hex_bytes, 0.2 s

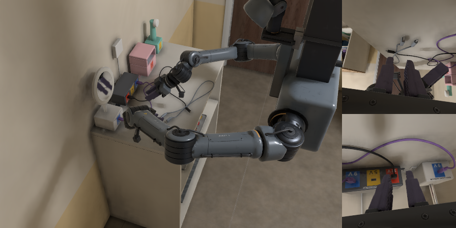R -118 1269 1327, -74 67 3, -4 0 -100, 27. L -70 1241 1151, 44 66 62, -78 -6 62, 22. Base. Camera 1345, -1 73 69, 100 1 0

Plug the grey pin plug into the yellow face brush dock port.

89E81B75C6B37FC6C8B728047E97E485682A77BC3E800800800
